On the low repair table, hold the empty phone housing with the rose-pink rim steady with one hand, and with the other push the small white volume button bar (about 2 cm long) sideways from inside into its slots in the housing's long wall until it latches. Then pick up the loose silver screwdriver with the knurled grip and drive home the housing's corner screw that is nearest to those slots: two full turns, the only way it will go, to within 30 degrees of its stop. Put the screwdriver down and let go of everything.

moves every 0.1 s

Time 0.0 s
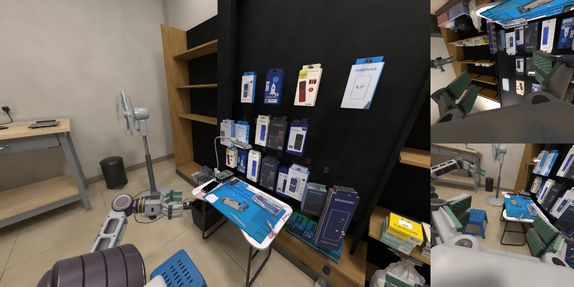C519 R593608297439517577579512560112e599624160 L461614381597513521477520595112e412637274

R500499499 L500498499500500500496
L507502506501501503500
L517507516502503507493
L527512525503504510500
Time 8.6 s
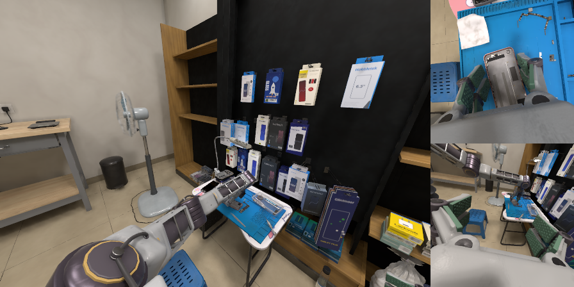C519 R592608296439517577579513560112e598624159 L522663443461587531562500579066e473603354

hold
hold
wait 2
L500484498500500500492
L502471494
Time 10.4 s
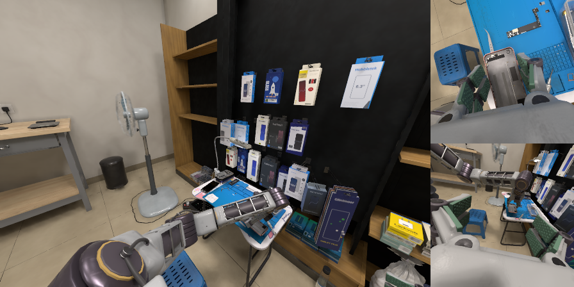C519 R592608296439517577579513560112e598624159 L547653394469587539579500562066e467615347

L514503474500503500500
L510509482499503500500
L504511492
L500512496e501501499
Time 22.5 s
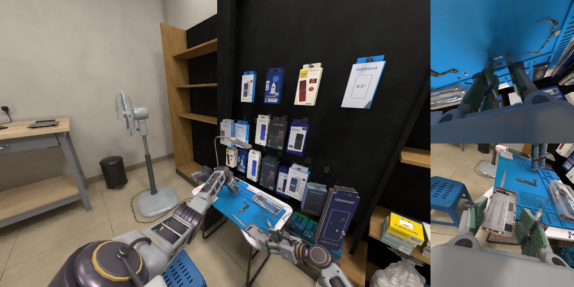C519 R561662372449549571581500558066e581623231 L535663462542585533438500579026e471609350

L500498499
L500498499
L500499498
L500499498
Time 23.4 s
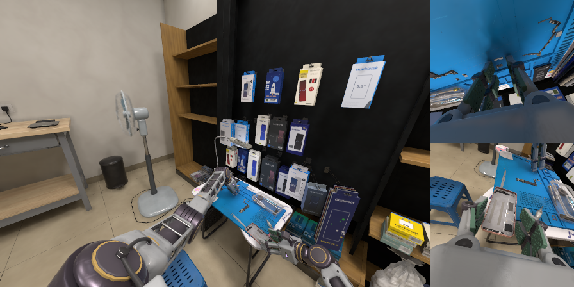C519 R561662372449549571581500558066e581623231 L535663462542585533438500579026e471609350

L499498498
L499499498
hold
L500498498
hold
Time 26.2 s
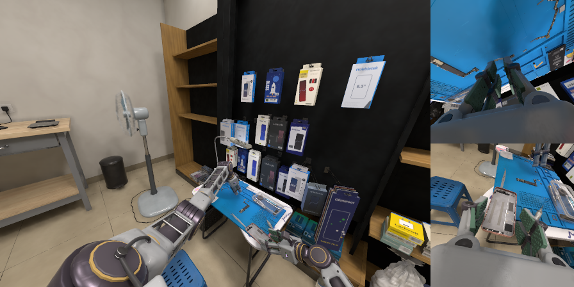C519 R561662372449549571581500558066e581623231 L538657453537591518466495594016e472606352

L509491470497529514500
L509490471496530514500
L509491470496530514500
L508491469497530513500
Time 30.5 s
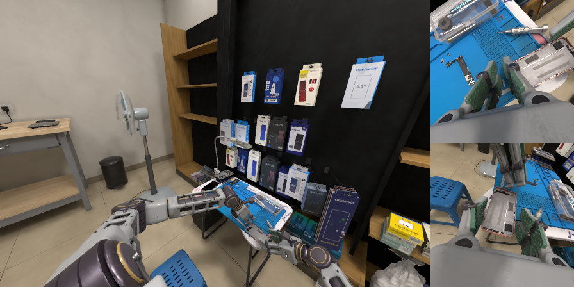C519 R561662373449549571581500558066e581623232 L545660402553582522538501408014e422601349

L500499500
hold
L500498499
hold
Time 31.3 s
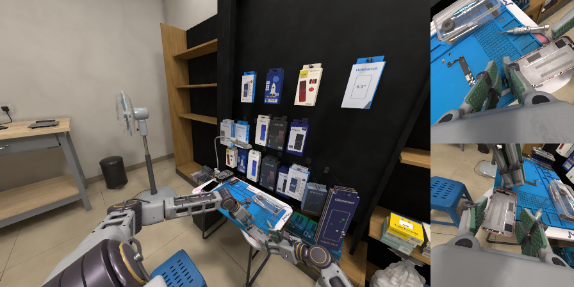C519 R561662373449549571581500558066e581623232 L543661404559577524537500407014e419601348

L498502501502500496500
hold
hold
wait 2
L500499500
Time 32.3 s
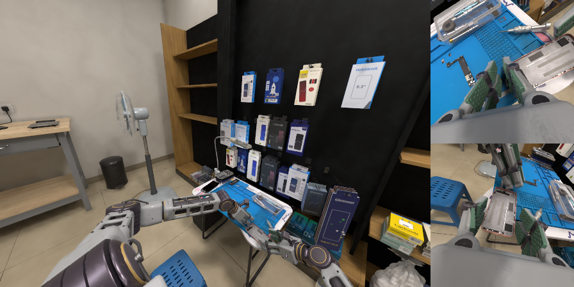C519 R561662373449549571581500558066e581623232 L543662404561575524536500407014e418601347

hold
L500499499
L500500499
hold
L500498499
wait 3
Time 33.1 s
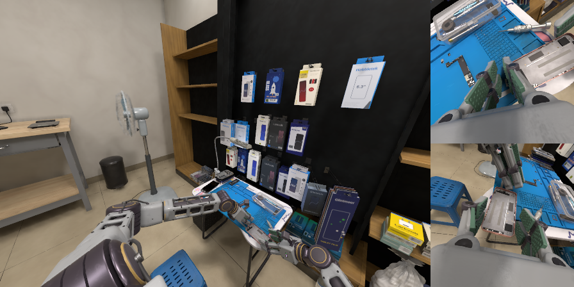C519 R561662373449549571581500558066e581623232 L543663404561575524536500407014e418601347

hold
hold
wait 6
L499499500500500500486
hold
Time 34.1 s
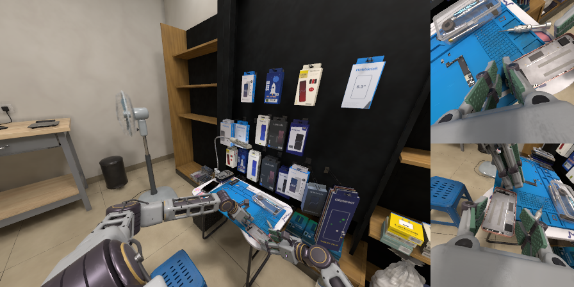C519 R561662373449549571581500558066e581623232 L543663404561575524536500407010e418601347

L500499499
hold
hold
hold
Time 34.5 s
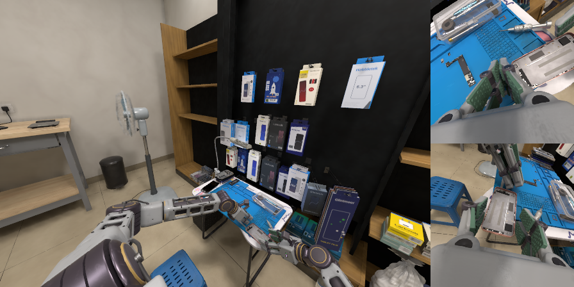C519 R561662373449549571581500558066e581623232 L543663404561576524536500407003e418601347

hold
hold
hold
hold
L500497499
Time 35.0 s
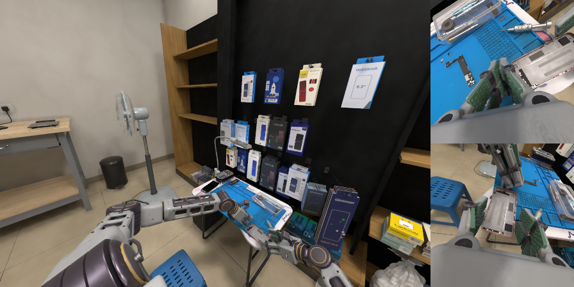C519 R561662373449549571581500558066e581623232 L543663404561576524536500407003e418601347

L500494499
L500491499
L500489499
L500489500
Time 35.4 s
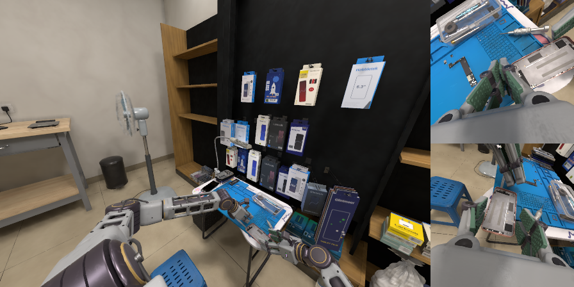C519 R561662373449549571581500558066e581623232 L543660404561576524536500407003e418600347

L500489500
hold
hold
L499498499
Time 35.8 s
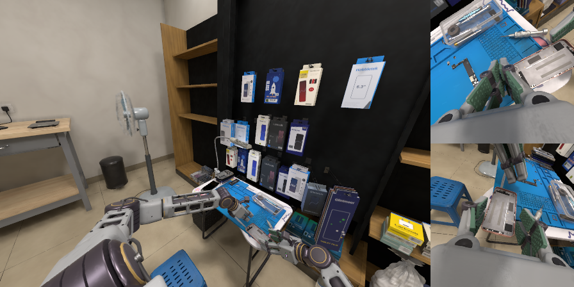C519 R561662373449549571581500558066e581623232 L543658404561576524536500407003e418599348

hold
L500498499
hold
hold
L501497495500507499500
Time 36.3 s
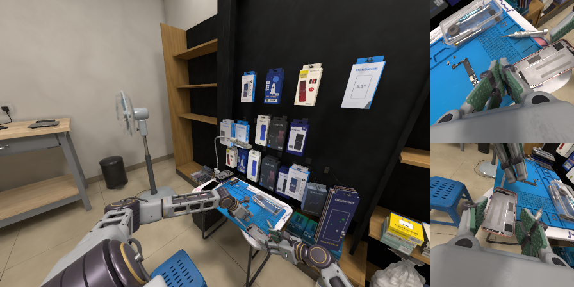C519 R561662373449549571581500558066e581623232 L543658404562575523535500406003e417599348

L503495491500516499500
L504494489501521499500
L504495488501522498500
L504496489500522498500
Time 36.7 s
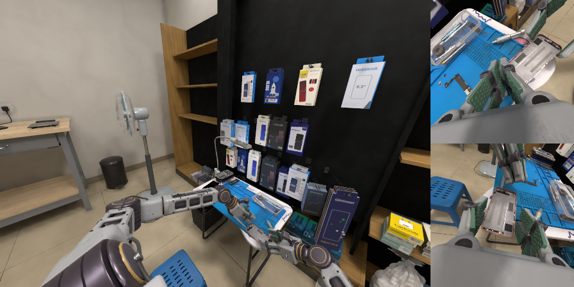C519 R561662373449549571581500558066e581623232 L545657399567574503505500400003e418598349

L504496489500522499500
L504497489500522499500
L504498489500522498500
L504498489500522499500
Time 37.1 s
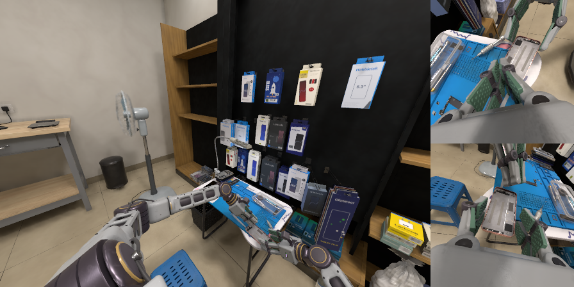C519 R561662373449549571581500558066e581623232 L547656395566572480471499404003e424603349

L504499489501522499500
L504500489500522499500
L504501489499522499500
L504501490500522499500
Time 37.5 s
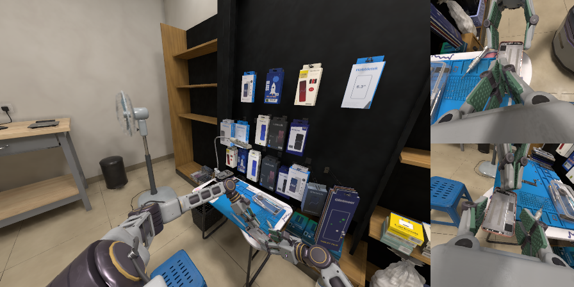C519 R561662373449549571581500558066e581623232 L549657390557570458441500419003e435607351

L503501489500522499500
L503502489500522500500
L503502490500521500500
L503500493500514500500
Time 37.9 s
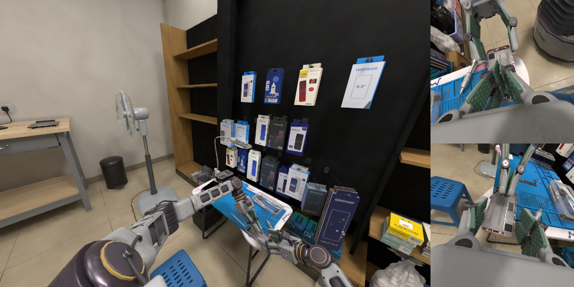C519 R561662373449549571581500558066e580623232 L550658386542569441419500442003e448608352

L501499497500505500500
hold
hold
hold
L500499498
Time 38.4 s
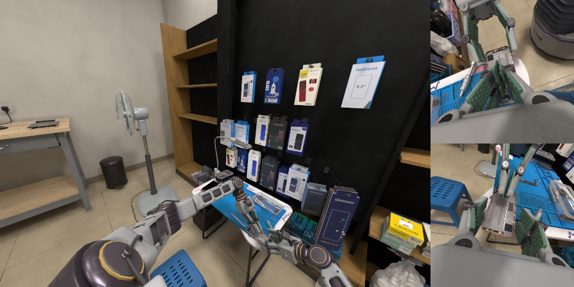C519 R561662372449549571581500558066e580623232 L550659385541569441418500443003e451608353

L500501497500501500500
L500502497
L500503497
L499502497
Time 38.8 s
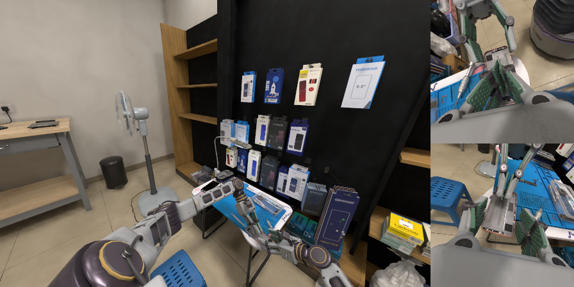C519 R561662373449549571581500558066e580623232 L550660385540569440417500444003e451608352

L499501498
hold
L500499499
L500499499
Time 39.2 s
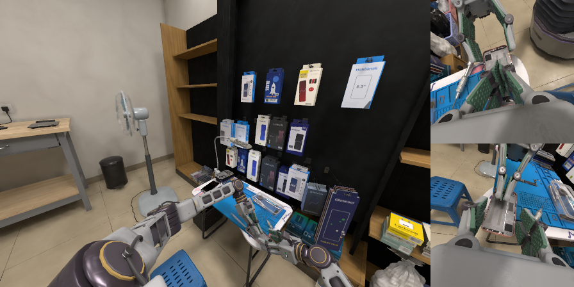C519 R561662373449549571581500558066e580623232 L550661384540569440417500444003e451609352

L500500499
hold
hold
L500499499
hold
L500498499
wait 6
L500497498
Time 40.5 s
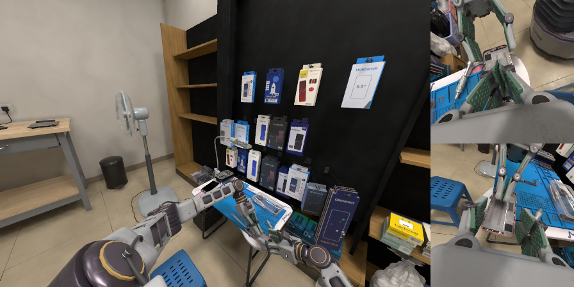C519 R561662373449549571581500558066e580623232 L550661384540569440417500444003e451609352

hold
L500498498
L500499499
L500499499
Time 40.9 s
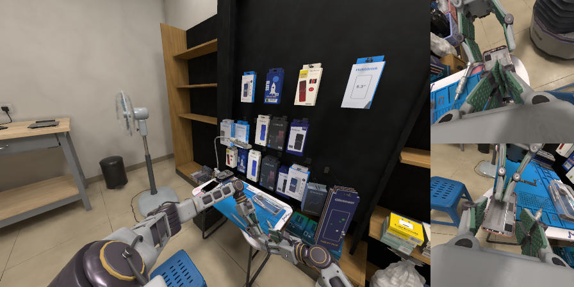C519 R561662373449549571581500558066e580623232 L550661384540569440417500444003e451609352

hold
hold
hold
L500499499
hold
L500498499
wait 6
L500498499500500500510
L500498499500500500507
hold
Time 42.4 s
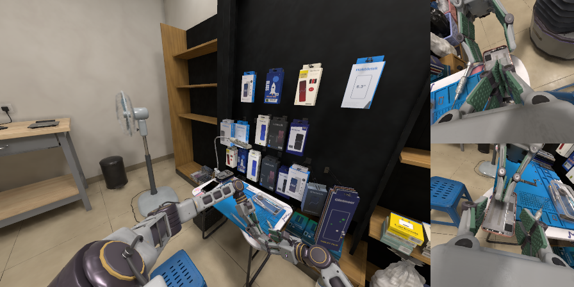C519 R561662373449549571581500558066e580623232 L550661384540569440417500444003e451609352

hold
hold
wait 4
L499497499
L500494499501497501500
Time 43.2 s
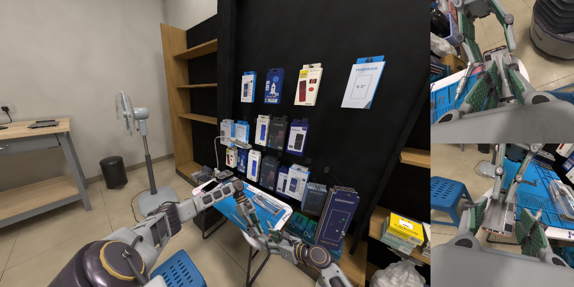C519 R561662373449549571581500558066e580623232 L550661384541569441417500444013e451609352

L501490499503492503500
L502490499505486506500
L503493499506481507500
L504496499506478507500
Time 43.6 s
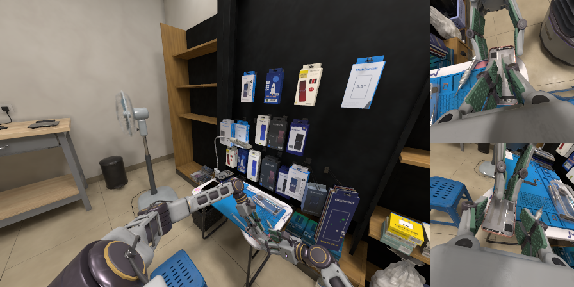C519 R561662373449549571581500558066e580623232 L551658384546578457433498426013e442607352

L504497499506477507500
L503498499506477508503
L502498500505477508500
L502498502503477507495
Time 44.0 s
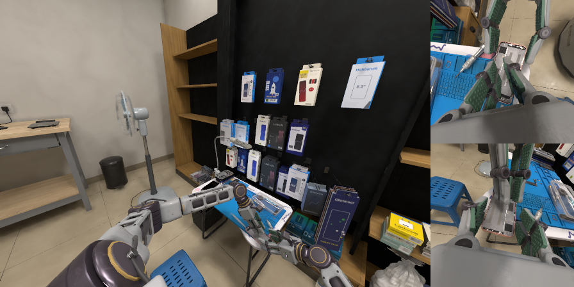C519 R561662373449549571581500558066e580623232 L552658385547586481463499407016e434605352

L503499502502477507500
L503500502501476507484
L502500502501476506500
L502500503501476506500
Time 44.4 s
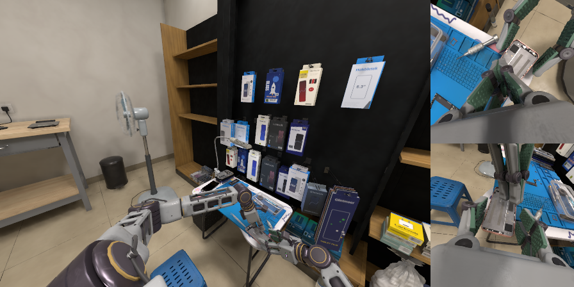C519 R561662373449549571581500558066e580623232 L553659386542591499499499400000e434604352

L502500503500476507500
L501500503499475507500
L501501503498476506500
L500502504498476506500
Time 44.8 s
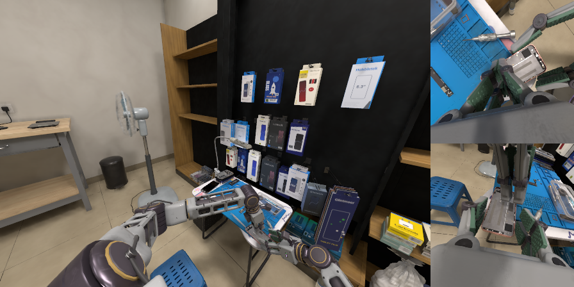C519 R561662373449549571581500558066e580623232 L554660388531595511536499407000e439606352

L500502504498475506500
L500500503499481504500e514502501
L500499501500492502500
hold
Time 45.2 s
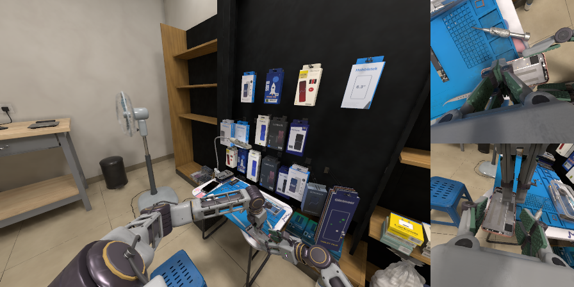C519 R561662373449549571581500558066e580623232 L554661389523596516555500417000e444608352

L500498499500500500500
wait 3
L500499499
L499501500500499500500
L498502501
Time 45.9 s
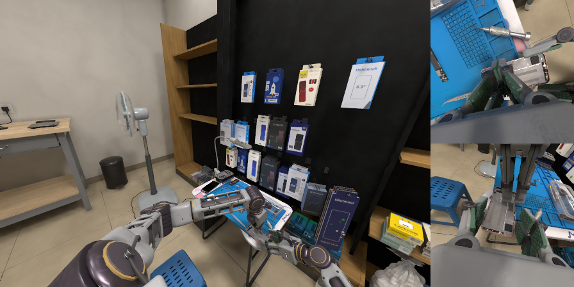C519 R561662373449549571581500558066e580623232 L554662390523596515556500417000e444608352

L499502501
hold
L500500499
hold
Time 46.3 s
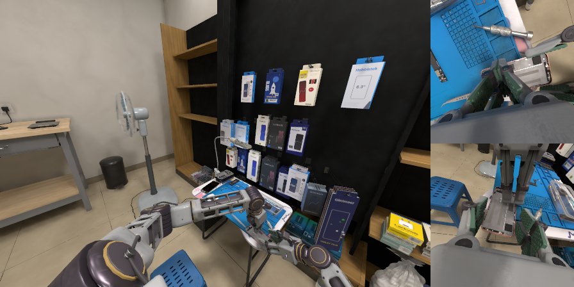C519 R561662373449549571581500558066e580623232 L554663390523596515556500417000e444608352

L500499499
L500499500
hold
L500499499
hold
L500499499
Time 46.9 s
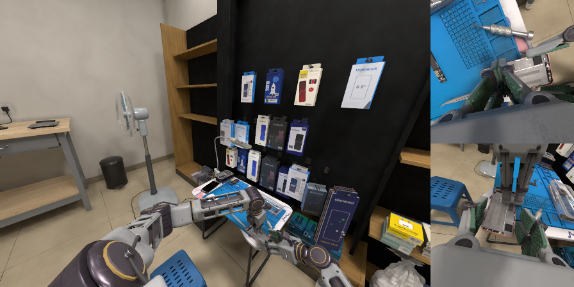C519 R561662373449549571581500558066e580623232 L554663390523596515556500417000e444608352

L500499499
hold
L500500499
hold
L500498499
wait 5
L499498499
L498498498
L497498498
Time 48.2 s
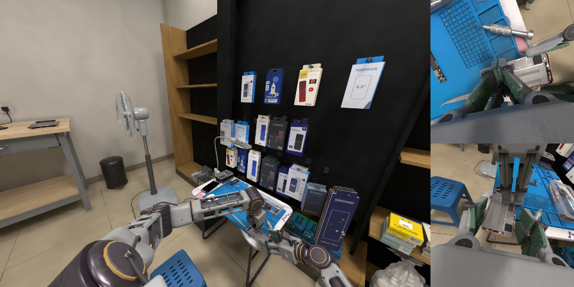C519 R561662373449549571581500558066e580623232 L553663390523596515556500417000e443608352

L497498498499499501500
L497499497498499502500
L497499497498500503500
L497499497498500503500
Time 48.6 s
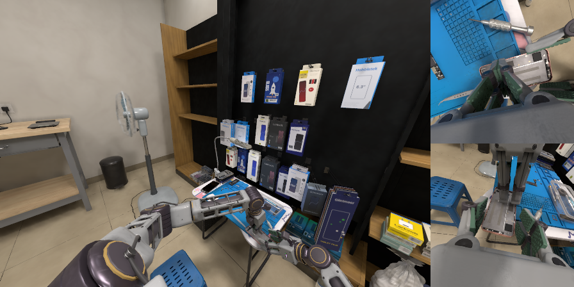C519 R561662373449549571581500558066e580623232 L552664389520597514557500418000e444608352

L497499497497500504500
L497499497497500504500
L498499498497500504500
L498499498497500505500
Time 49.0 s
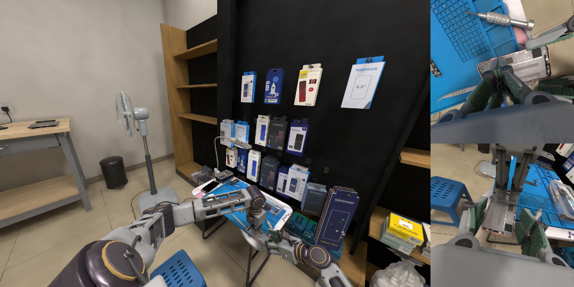C519 R561662373449549571581500558066e580623232 L551664388514599509557499418000e446608352

L498499498497500504500
L498499499498500504500
L498499499498500504500
hold
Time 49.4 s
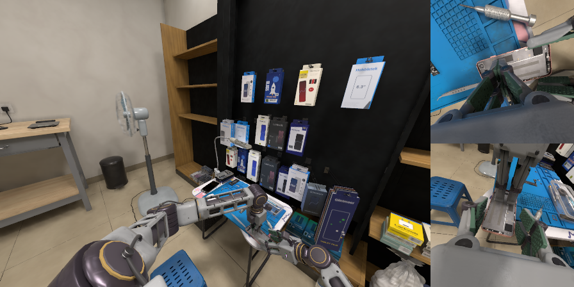C519 R561662373449549571581500558066e580623232 L550664388508600505557500418000e450608352

L499499499
hold
hold
hold
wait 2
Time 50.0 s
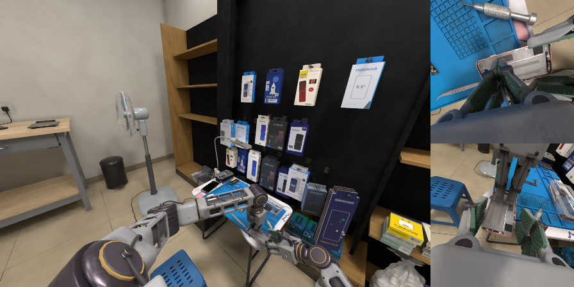C519 R561662373449549571581500558066e580623232 L550664388507600505557500418000e450608352

L499498498
hold
L499498498
L499498499
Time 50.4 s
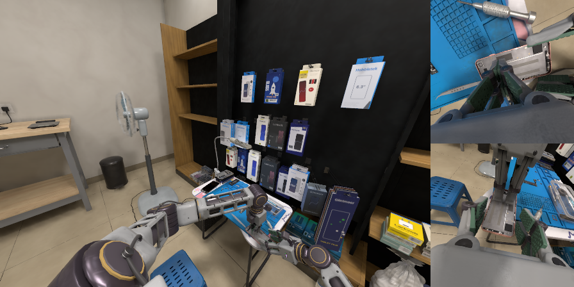C519 R561662373449549571581500558066e580623232 L550664387507600505557500418000e449608352

L499498499
L499499499
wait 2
L499498499
hold
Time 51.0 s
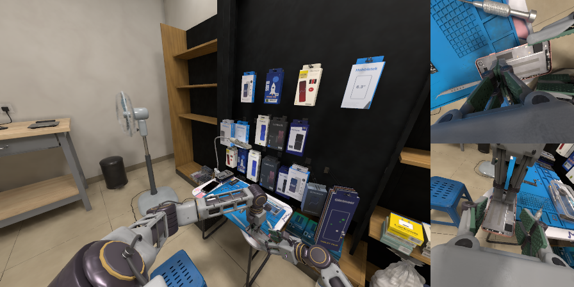C519 R561662373449549571581500558066e580623232 L549664387507600505557500418000e449608352

hold
hold
L500498498
hold
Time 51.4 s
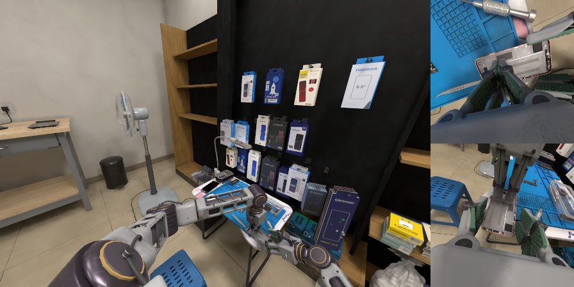C519 R561662373449549571581500558066e580623232 L549664387507600505557500418000e449608352

L499499499
L499499499
L500498499
hold
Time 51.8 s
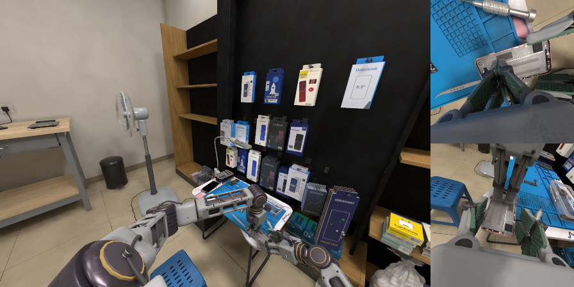C519 R561662373449549571581500559066e580623232 L549664387507600505557500418000e449608352

hold
hold
hold
hold
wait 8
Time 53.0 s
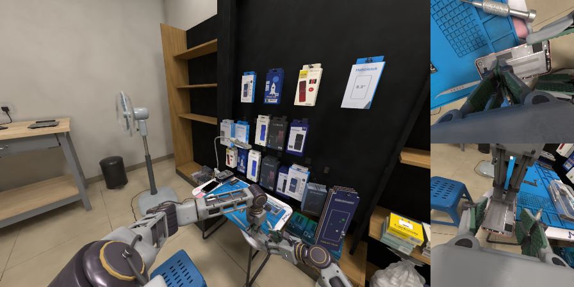C519 R561662373449549571581500559066e580623232 L549664387507600505557500418000e449608352

L500497499
hold
hold
hold
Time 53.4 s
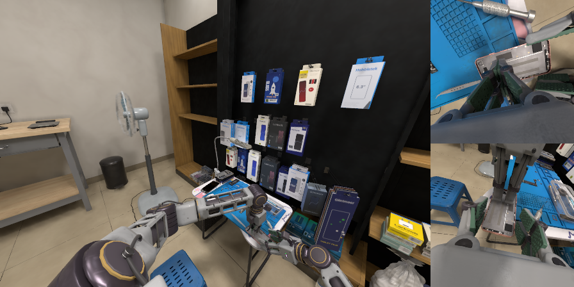C519 R561662373449549571581500558066e580623232 L549664387507600505557500418000e449608352

hold
L499497500
hold
L500498499
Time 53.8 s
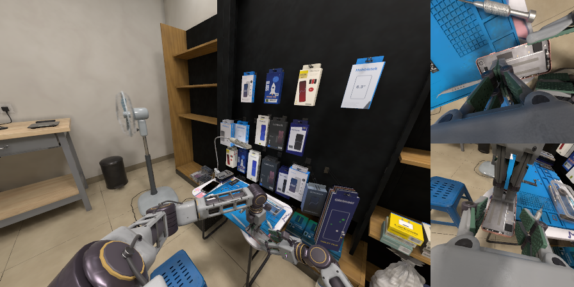C519 R561662373449549571581500558066e580623232 L549664387507600505557500418000e449608353

hold
hold
hold
hold
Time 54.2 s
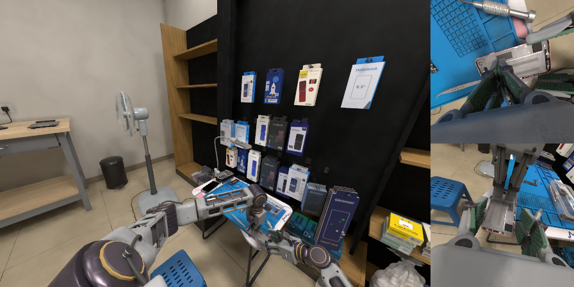C519 R561662373449549571581500558066e580623232 L549664387507600505557500418000e449608352

hold
hold
hold
hold
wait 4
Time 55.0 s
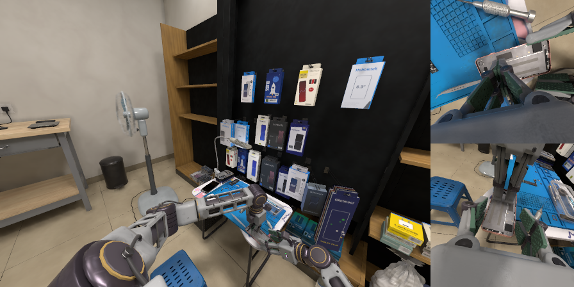C519 R561662373449549571581500558066e580623232 L549664387507600505557500418000e449608352

hold
hold
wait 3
L499498498
hold
